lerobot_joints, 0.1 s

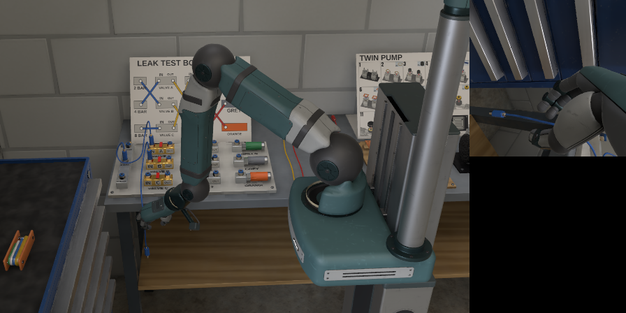R joints 32 57 119 -44 -48, 490 -288 777, 3 -55 -83, 100 8 -1, 26, tips 15 26 124, 24 67 125, 7 68 125. Torso joints 673. Base. Camera 347 1037 1797, -5 -85 -52, -100 6 0
{"j1.pos": 32.1, "j2.pos": 56.8, "j3.pos": 119.1, "j4.pos": -43.8, "j5.pos": -48.2, "grip.pos": 27, "thumb_x.pos": 15.0, "thumb_y.pos": 26.5, "thumb_z.pos": 124.3, "index_x.pos": 24.1, "index_y.pos": 67.1, "index_z.pos": 125.1, "middle_x.pos": 6.5, "middle_y.pos": 67.7, "middle_z.pos": 125.4, "t1.pos": 673.4, "forward.pos": 0.0, "left.pos": 0.0, "turn_left.pos": 0.0}

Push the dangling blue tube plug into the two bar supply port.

{"j1.pos": 32.0, "j2.pos": 61.6, "j3.pos": 116.4, "j4.pos": -46.0, "j5.pos": -48.1, "grip.pos": 27, "thumb_x.pos": 15.1, "thumb_y.pos": 26.4, "thumb_z.pos": 124.3, "index_x.pos": 24.1, "index_y.pos": 67.2, "index_z.pos": 125.1, "middle_x.pos": 6.5, "middle_y.pos": 67.7, "middle_z.pos": 125.4, "t1.pos": 673.5, "forward.pos": 0.1, "left.pos": 0.0, "turn_left.pos": 0.0}
